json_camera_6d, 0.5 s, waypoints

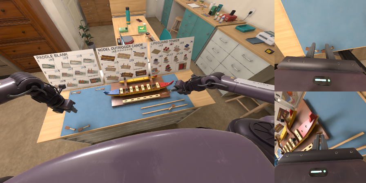R 275 -14 706, -33 13 93, 81 54 22, 5. L -414 123 582, 0 54 84, 100 6 -4, 32. Base. Camera 683, 0 -54 -84
{"right": {"position": [0.275, -0.014, 0.706], "rotation": [0.476, -0.832, 0.285, 0.814, 0.539, 0.215], "gripper": 0.005}, "left": {"position": [-0.414, 0.123, 0.582], "rotation": [0.068, -0.838, 0.542, 0.998, 0.058, -0.035], "gripper": 0.032}, "base": [0.000, 0.000, 0.000]}

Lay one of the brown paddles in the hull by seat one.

{"right": {"position": [0.187, -0.007, 0.670], "rotation": [0.026, -0.959, -0.282, 0.981, -0.030, 0.193], "gripper": 0.000}, "left": {"position": [-0.415, 0.123, 0.583], "rotation": [0.068, -0.838, 0.542, 0.998, 0.057, -0.037], "gripper": 0.032}, "base": [0.000, 0.000, 0.000]}
